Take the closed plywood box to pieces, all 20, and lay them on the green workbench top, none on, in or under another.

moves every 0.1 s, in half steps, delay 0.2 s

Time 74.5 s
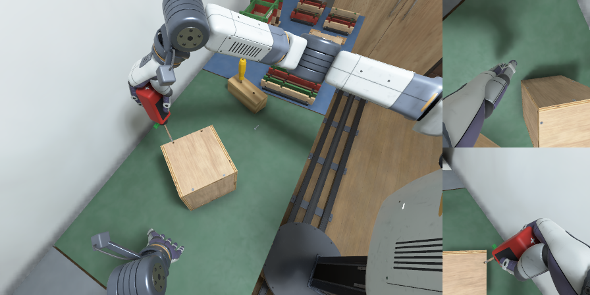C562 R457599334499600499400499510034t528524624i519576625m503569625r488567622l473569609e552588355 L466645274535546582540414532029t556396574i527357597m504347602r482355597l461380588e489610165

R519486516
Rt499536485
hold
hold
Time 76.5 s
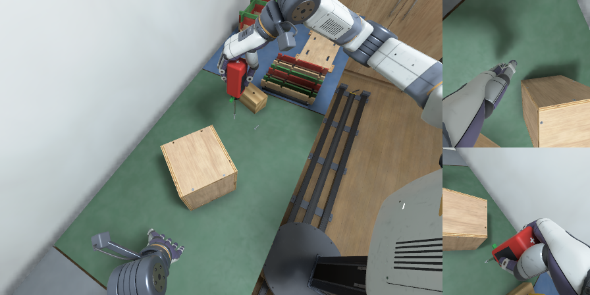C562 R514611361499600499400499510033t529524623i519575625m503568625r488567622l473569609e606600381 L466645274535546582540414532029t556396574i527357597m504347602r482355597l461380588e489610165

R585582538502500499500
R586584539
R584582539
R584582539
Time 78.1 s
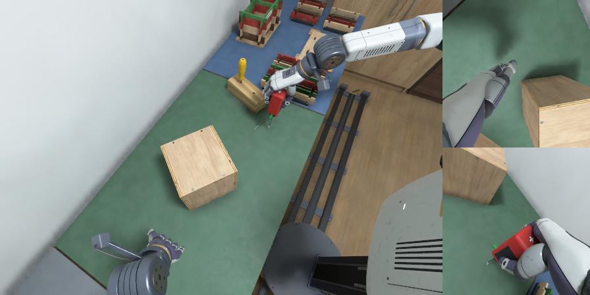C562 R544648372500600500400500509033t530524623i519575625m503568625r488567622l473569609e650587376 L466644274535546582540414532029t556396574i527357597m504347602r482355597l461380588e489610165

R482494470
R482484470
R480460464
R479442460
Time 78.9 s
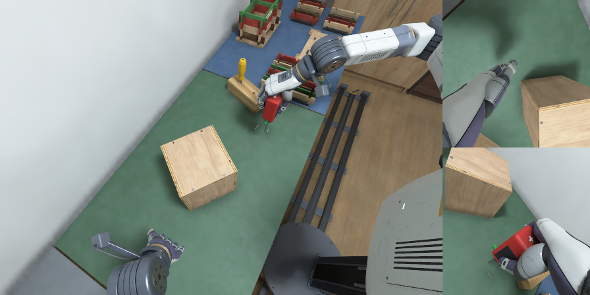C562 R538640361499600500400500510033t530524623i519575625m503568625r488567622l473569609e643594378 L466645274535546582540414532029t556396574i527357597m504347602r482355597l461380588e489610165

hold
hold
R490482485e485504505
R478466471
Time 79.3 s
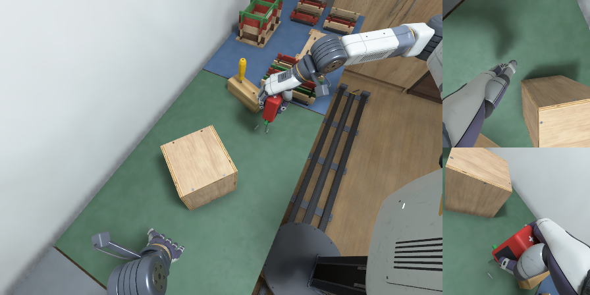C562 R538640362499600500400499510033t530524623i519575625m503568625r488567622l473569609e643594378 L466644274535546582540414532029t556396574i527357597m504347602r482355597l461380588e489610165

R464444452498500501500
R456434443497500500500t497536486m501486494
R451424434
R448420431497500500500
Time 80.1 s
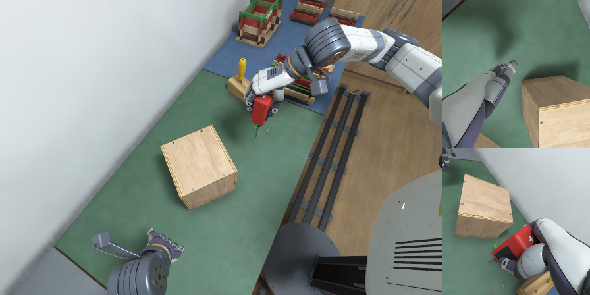C562 R523617341499600497400499510033t530524623i519575625m503568625r488567622l473569609e612604380 L466645274535546582540414532029t556396574i527357597m504347602r482355597l461380588e489610165

R446428428498498501500
R442438423
R438456416497500503500
R436476413
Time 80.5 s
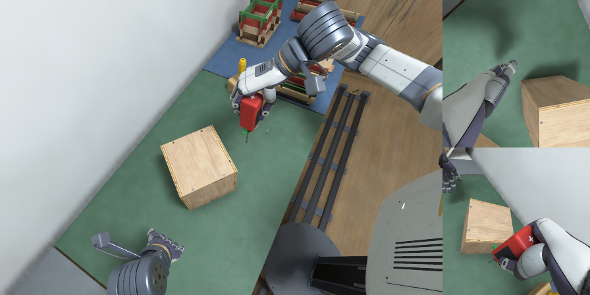C562 R512604328499600496400499509033t530524623i519575625m503568625r488567622l473569609e588601377 L466645274535546582540414532029t556396574i527357597m504347602r482355597l461380588e489610165

R436490413497500500500
R441498419
R455508438
R473516463
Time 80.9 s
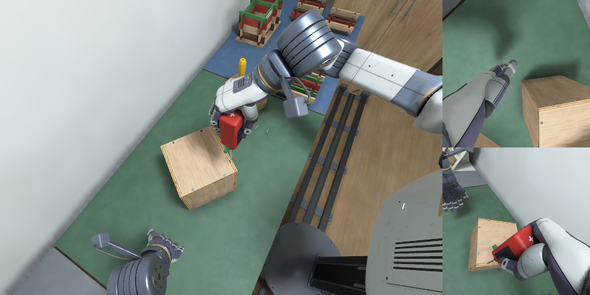C562 R500601311499600494400499509033t530524623i519575625m503568625r488567622l473569609e568598367 L466645274535546582540414532029t556396574i527357597m504347602r482355597l461380588e489610165

R490514485
hold
hold
hold
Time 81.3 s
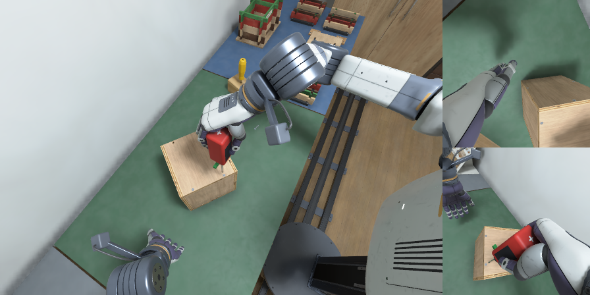C562 R497603307499600494400499509033t530524623i519575625m503568625r488567622l473569609e564599364 L466644274535546582540414532029t556396574i527357597m504347602r482355597l461380588e489610165

hold
R505502496
R509506495
R509510495
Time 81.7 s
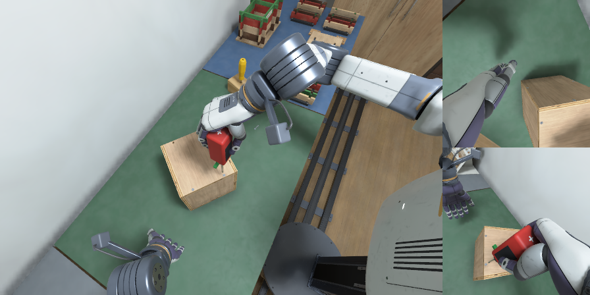C562 R497604306498600494400499509033t530524623i519575625m503568625r488567622l473569609e564599364 L466645274535546582540414532029t556396574i527357597m504347602r482355597l461380588e489610165

R505508496
R502508499
R500506500
R500506500
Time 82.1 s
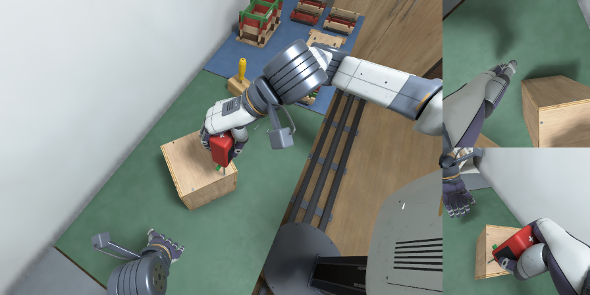C562 R498606306498600494400499509033t530524623i519575625m503568625r488567622l473569609e565601364 L466645274535546582540414532029t556396574i527357597m504347602r482355597l461380588e489610165

R502508499
R502512499e507502505
R500514500
R500518500t495535486
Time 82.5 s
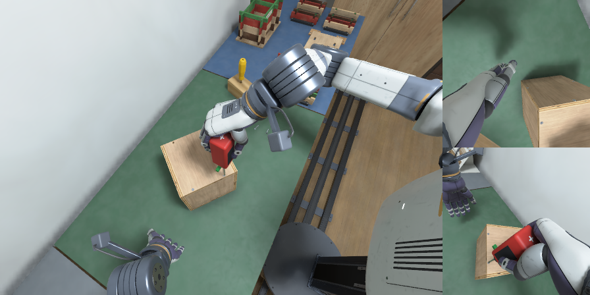C562 R498607306498600494400498509033t530524623i519575625m503568624r488567622l473569609e566602365 L466644274535546582540414532029t556396574i527357597m504347602r482355597l461380588e489610165

R500524500
R500526500
R500526500
R500526500t488536486m501491498
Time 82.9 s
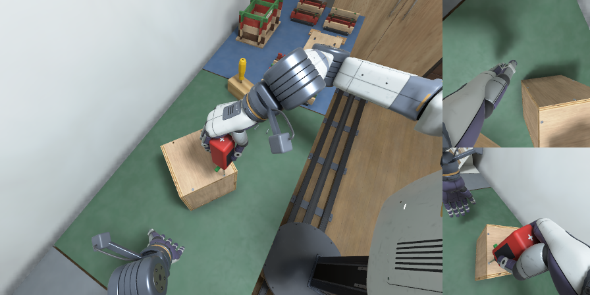C562 R498608306497600494401497510031t534525623i518575625m503566623r488567622l473569609e566602365 L466644274534546582540414531029t556396574i527357597m504347602r482355597l461380588e489610165

hold
hold
hold
R500524503
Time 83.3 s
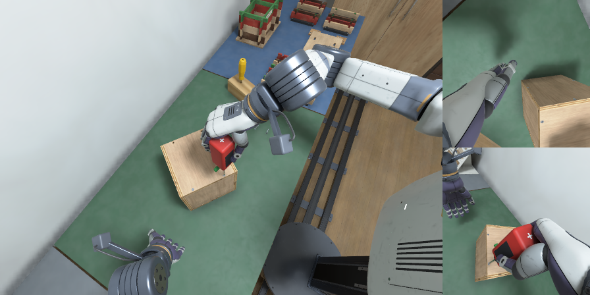C562 R498608305496600494401497511030t535525622i518575625m503565624r488567622l473569609e566602365 L466644274534546582540414531029t556396574i527357597m504347602r482355597l461380588e489610165

hold
R500524503
hold
R498524501
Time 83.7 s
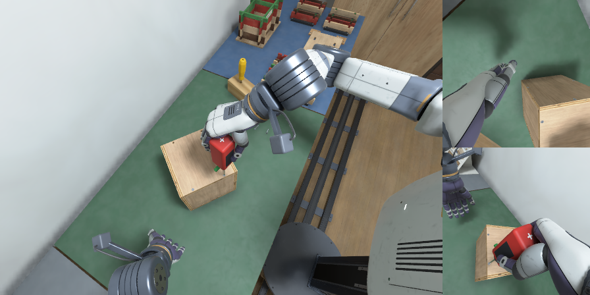C562 R498608305496600494401497510030t535525622i518575625m503565624r488567622l473569609e566602365 L466644274534546582540414531029t556396574i527357597m504347602r482355597l461380588e489610165

R498524501
hold
hold
R500526503
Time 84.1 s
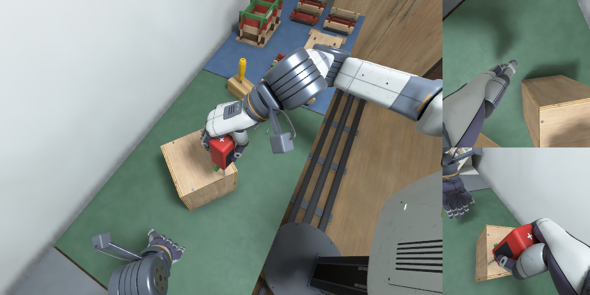C562 R498607305496600494401497510030t535525622i518575625m503565624r488567622l473569609e566602365 L466644274534546582540414531029t556396574i527357597m504347602r482355597l461380588e489610165

hold
hold
R498526501
R498526501
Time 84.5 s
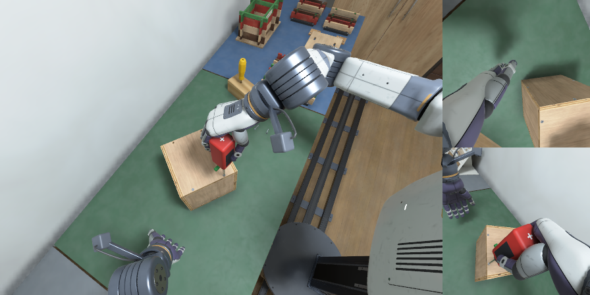C562 R498607305496600494401497510030t535525622i518575625m503565624r488567622l473569609e566602365 L466644274534546582540414531029t556396574i527357597m504347602r482355597l461380588e489610165

R498526501
R500526503
R500526503
R500524503
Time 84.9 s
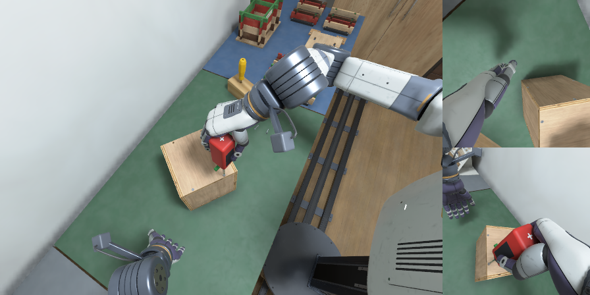C562 R498607305496600494401497510030t535525622i518575625m503566624r488567622l473569609e566601365 L466644274534546582540414531029t556396574i527357597m504347602r482355597l461380588e489610165

hold
R498524501
hold
R498524501
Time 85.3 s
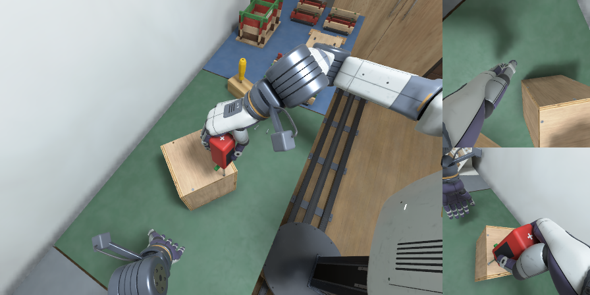C562 R498606305496600494401497510030t535525622i518575625m504566624r488567622l473569609e566601365 L466644274534546582540414531029t556396574i527357597m504347602r482355597l461380588e489610165

hold
R500524503
R500524503
R500524503
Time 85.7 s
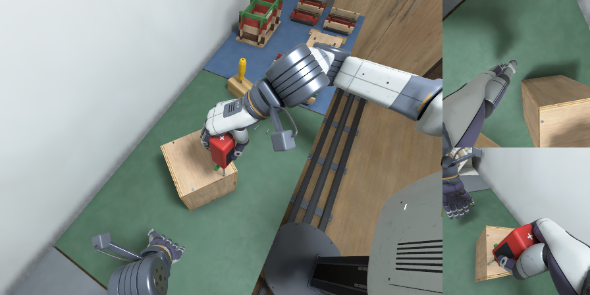C562 R498606305496600494401497510030t534525622i518575625m504566624r488567622l473569609e566601365 L466644274534546582540414531029t556396574i527357597m504347602r482355597l461380588e489610165

R498524501
R498524501
R498524501
R498524501
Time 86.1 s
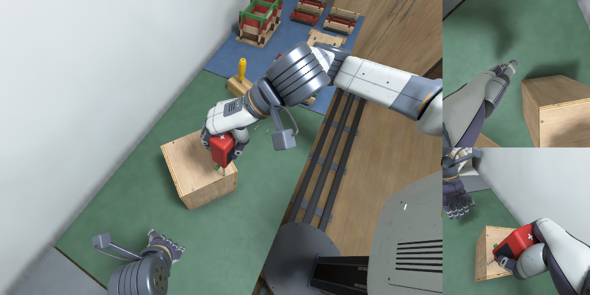C562 R498605305496600494401497510031t533525623i518575625m503566624r488567622l473569609e566601365 L466644274534546582540414531029t556396574i527357597m504347602r482355597l461380588e489610165

R498524501
R498522501
hold
hold
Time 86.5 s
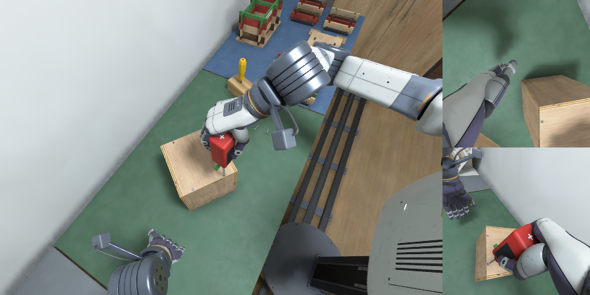C562 R498605305496600494401497510031t533525623i518575625m503567624r488567622l473569609e565600365 L466644274534546582540414531029t556396574i527357597m504347602r482355597l461380588e489610165

hold
hold
R500522503
hold
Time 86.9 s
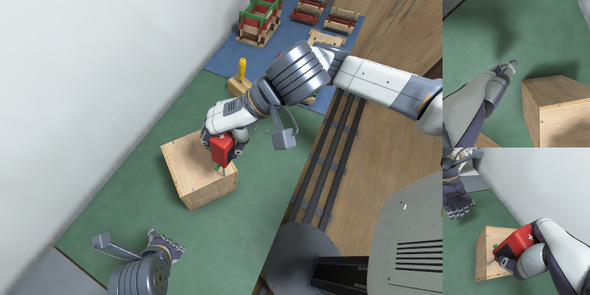C562 R498605305496600494401497510032t532525623i518575625m503567624r488567622l473569609e565600365 L466644274534546582540414531029t556396574i527357597m504347602r482355597l461380588e489610165

hold
hold
R498520501
R498512501
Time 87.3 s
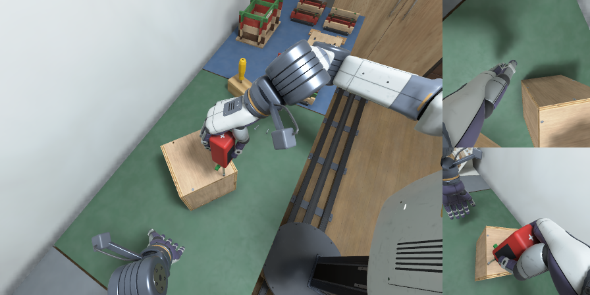C562 R498605305497600494400497510032t531525623i518576625m503568625r488567622l473569609e565600365 L466644274534546582540414531029t556396574i527357597m504347602r482355597l461380588e489610165

R498502501
R497498503
R494498502
R497498500m501487495
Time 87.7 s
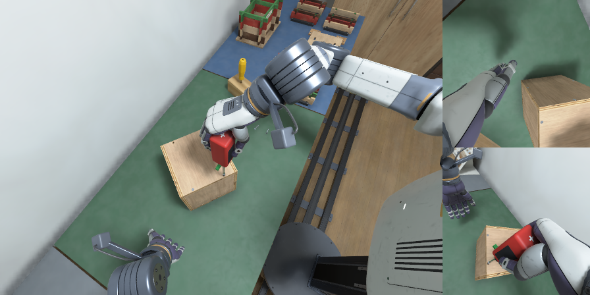C562 R498604306498600494400499510033t528525623i519576625m503569625r488567622l473569609e565600365 L466644274535546582540414532029t556396574i527357597m504347602r482355597l461380588e489610165

R502498496
R505496496
R504496499t498536485m501485495
R504496502
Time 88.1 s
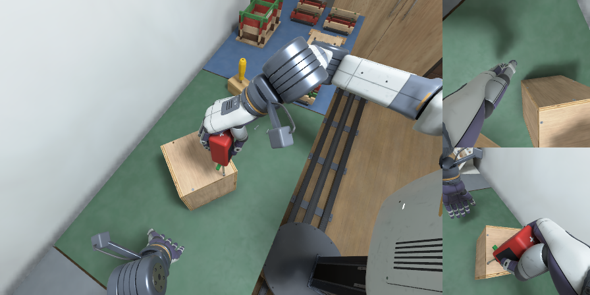C562 R498604305499600494400499509034t525524624i519576625m503570626r488567622l473569609e564599364 L466644274535546582540414532029t556396574i527357597m504347602r482355597l461380588e489610165

R501496504
R498494504
R495494504t500536485
R496494498
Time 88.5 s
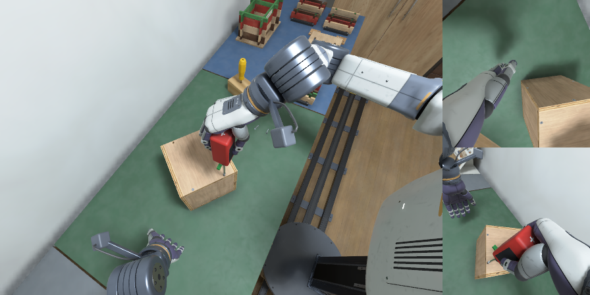C562 R498604306498600494400499509034t526524624i519576625m503570626r488567622l473569609e565599365 L466644274535546582540414532029t556396574i527357597m504347602r482355597l461380588e489610165

R498496494
R502496493
R505496496
R504494499
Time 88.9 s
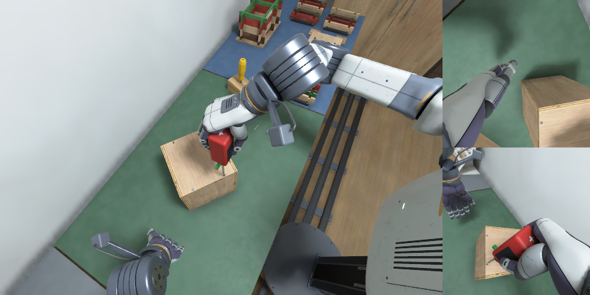C562 R498603305498600494400499509033t528524623i519576625m503569626r488567622l473569609e564599364 L466644274535546582540414532029t556396574i527357597m504347602r482355597l461380588e489610165

R503492503t499536485
R500486503
R500482503
R500478500
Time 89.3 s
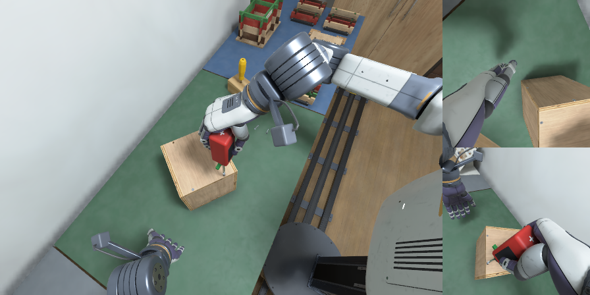C562 R498602306498600494400499509033t529525623i519576625m504569625r488567622l473569609e564598364 L466644274535546582540414532029t556396574i527357597m504347602r482355597l461380588e489610165

R501478502
R509478508e509474513
R519480516e524466524
R519486516e524472524
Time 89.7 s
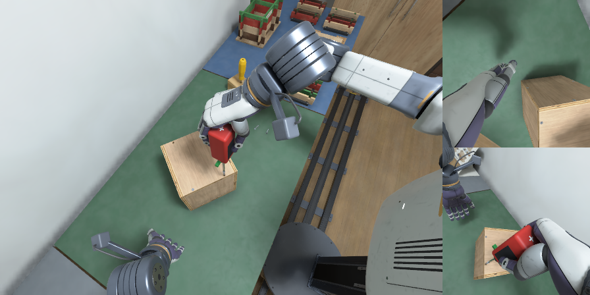C562 R498598306498600494400499509033t530525623i519576625m504569625r488567622l473569609e563595365 L466645274535546582540414532029t556396574i527357597m504347602r482355597l461380588e489610165

Rt499536485m501487495e512488511
hold
hold
hold
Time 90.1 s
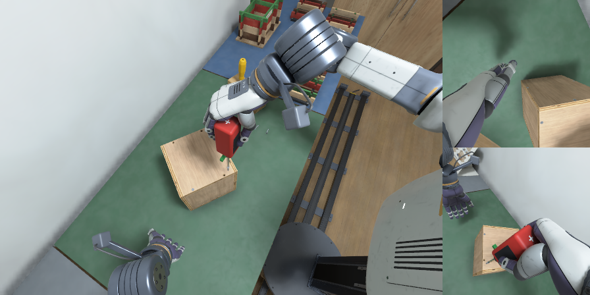C562 R501596308498600494400499509032t532525623i519576625m504568625r488567622l473569609e566591368 L466644274534546582540414532029t556396574i527357597m504347602r482355597l461380588e489609165

hold
R510496523
R517496551
R528494584
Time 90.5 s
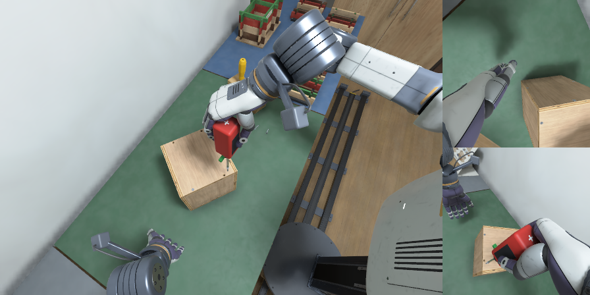C562 R501597309498600494400499509032t532525623i519576625m504568625r488567622l473569609e567592368 L466645274535546582540414532029t556396574i527357597m504347602r482355597l461380588e489609165

R533496603
R538502615
R538514615
R536538609
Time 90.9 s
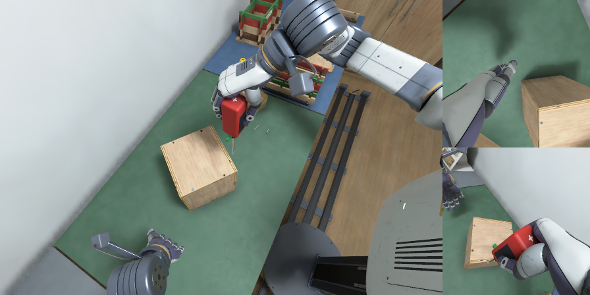C562 R507597330498600494400499509032t532525623i519576625m504568625r488567622l473569609e582594376 L466644274535546582540414532029t556396574i527357597m504347602r482355597l461380588e489609165

R532560599
R530574593
R530578593
R530580593
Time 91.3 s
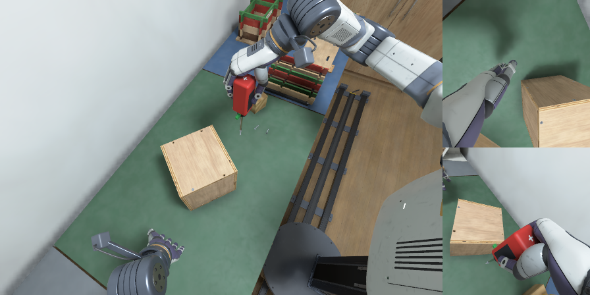C562 R513606346498600494400499509032t532525623i519576625m504568625r488567622l473569609e602599381 L466644274535546582540414532029t556396574i527357597m504347602r482355597l461380588e489609165

R530578590e595506503
R530580590e588496501
R530580590t495535486e577496497
R529578589
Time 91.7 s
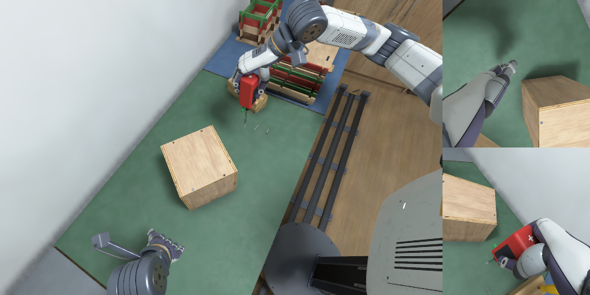C562 R518622364498600494400499509032t532525623i519576625m504568625r488567622l473569609e620601381 L466645274535546582540414532029t556396574i527357597m504347602r482355597l461380588e489610165

R529576589
R528576587
R525570578
R517560551
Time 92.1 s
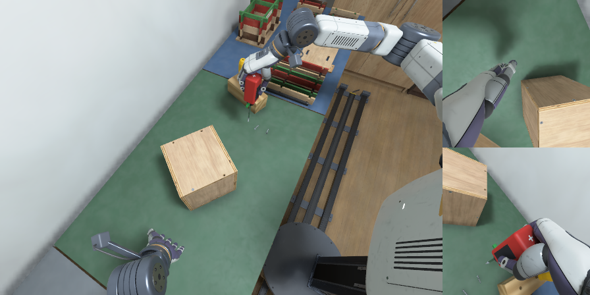C562 R524637381499600494400499509032t532525623i519576625m504568625r488567622l473569609e630601380 L466644274535546582540414532029t556396574i527357597m504347602r482355597l461380588e489609165

R511550528
R504534507
R500518500
R495506491
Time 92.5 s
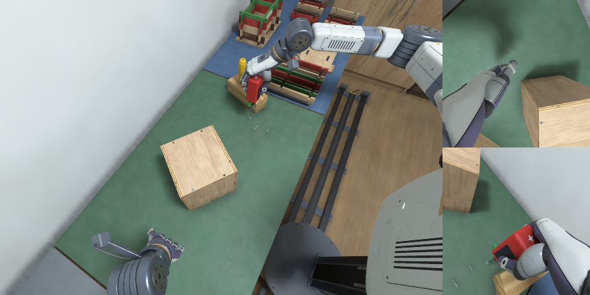C562 R526648388498600494400499509032t532525623i519576625m504568625r488567622l473569609e633602379 L466645274535546582540414532029t556396574i527357597m504347602r482355597l461380588e489610165

R491502484
R488502476
R485500473
R482500470
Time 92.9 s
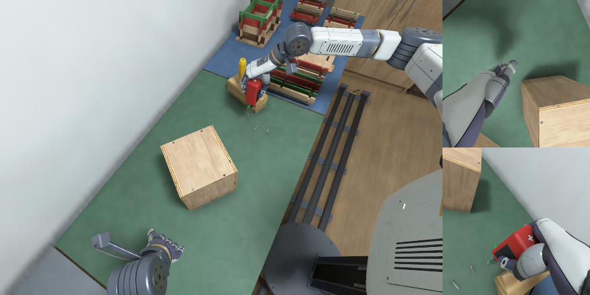C562 R525648385498600495400499509032t532525623i519576625m504568625r488567622l473569609e632603379 L466644274534546582540414532029t556396574i527357597m504347602r482355597l461380588e489609165

R484498469
R484494469
R483484467
R479460463
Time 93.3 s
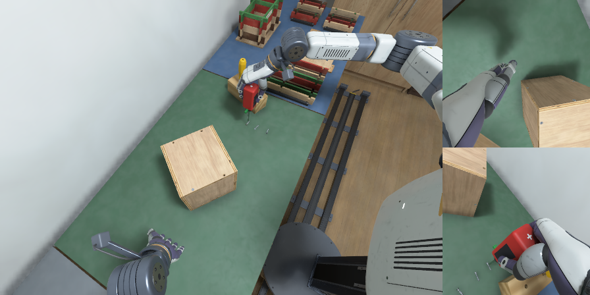C562 R521648380499600495400499509032t532525623i519576625m504568625r488567622l473569609e629605379 L466645274535546582540414532029t556396574i527357597m504347602r482355597l461380588e489610165

R477442461
R484448472
hold
hold
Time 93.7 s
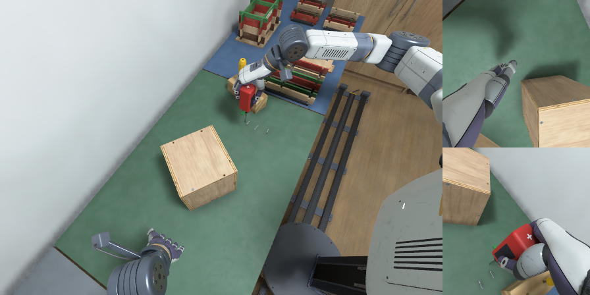C562 R518640374498600495400499509032t532525623i519576625m504568625r488567622l473569609e624605380 L466645274535546582540414532029t556396574i527357597m504347602r482355597l461380588e489610165

hold
R494482490498500501500
R485460473
R475434456
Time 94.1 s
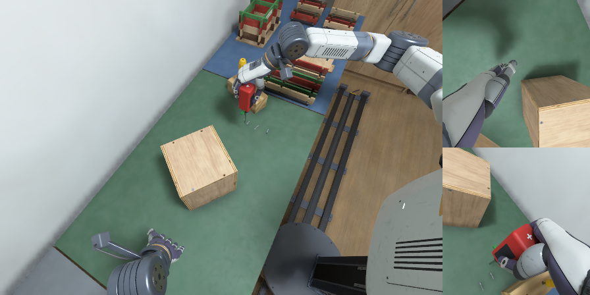C562 R518640373498600494400499509032t532525623i519575625m504568625r488567622l473569609e624605380 L466644274535546582540414532029t556396574i527357597m504347602r482355597l461380588e489610165

R469420445498500501500
R465410438
R465408438497500503500e432482503
R465406438
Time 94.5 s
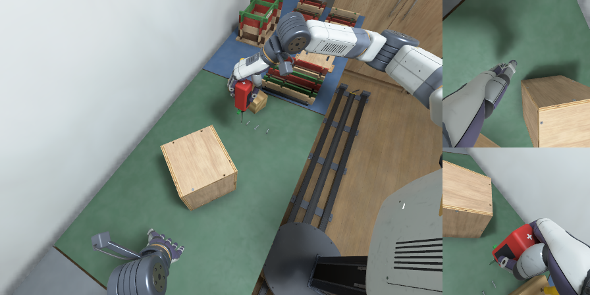C562 R512626364497600493400498509032t532525623i519576625m504568625r488567622l473569609e615605380 L466645274535546582540414532029t556396574i527357597m504347602r482355597l461380588e489610165

R465406438496500501500
R463410432
R459420427
R452442417498500501500
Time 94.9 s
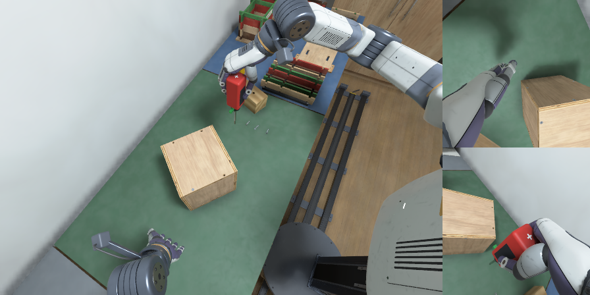C562 R505607350497600491400497509032t532525623i519575625m504568625r488567622l473569609e600600380 L466645274535546582540414532029t556396574i527357597m504347602r482355597l461380588e489609165

R446464407
R442484399
R442492399
R444498401
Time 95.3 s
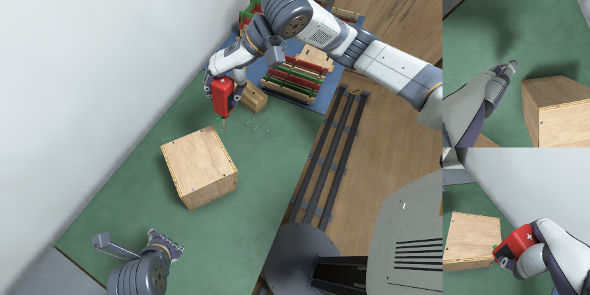C562 R496601335496599491400497509032t532525623i519575625m504568625r488567622l473569609e582597375 L466645274535546582540414532029t556396574i527357597m504347602r482355597l461380588e489609165

R444500398
R444498398e417486447
R442498399498500501500e423486445
R445496402
